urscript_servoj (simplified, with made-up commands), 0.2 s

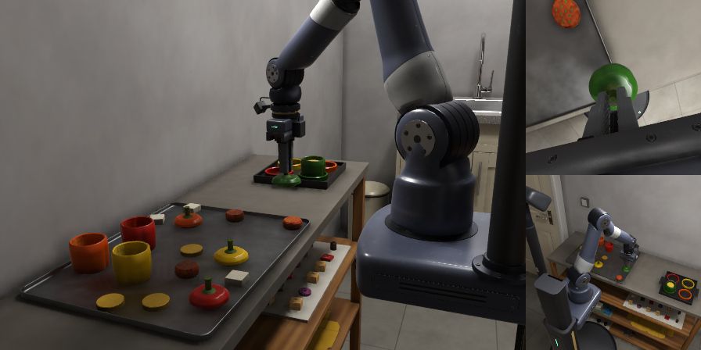R joints 26 30 101 1 49 -22, 410 -170 141, 0 1 -100, -9 -100 -1, 12. Torso joints 580. Base. Camera -3 917 461, 38 -88 -28, -92 -39 -3
servoj([0.4587, 0.5157, 1.7651, 0.0113, 0.8622, -0.3795])
rq_move(227)
set_torso([0.580])
set_base([0.000, 0.000, 0.0000])

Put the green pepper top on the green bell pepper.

servoj([0.5616, 0.5627, 1.6555, 0.0103, 0.9259, -0.4464])
rq_move(233)
